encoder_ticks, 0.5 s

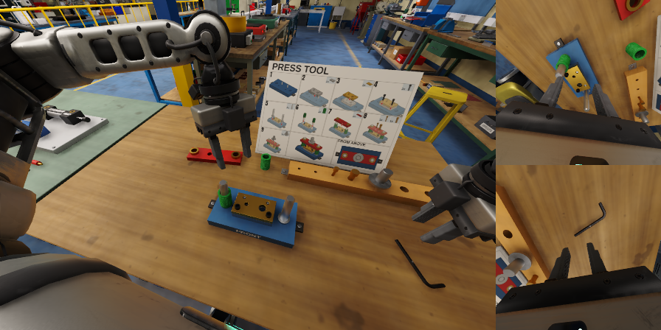R joints 89 67 -87 123 92 -92 -36, 359 -260 93, 0 0 -100, -100 -5 0, 32. L joints 103 49 -91 115 -67 88 -61, 360 141 159, -14 -18 -97, 79 -61 0, 56. Torso joints 415. Base. Head 19 46. Camera 116 26 410, 66 22 -72, 32 -95 0
3063,2812,1063,3452,3090,996,1633,32,3217,2603,1015,3351,1288,3051,1350,56,415,0,0,2048,2262,2570

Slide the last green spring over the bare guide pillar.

3065,2812,1065,3452,3092,994,1634,32,3202,2357,938,3046,1138,3051,1347,56,414,0,0,2048,2263,2569
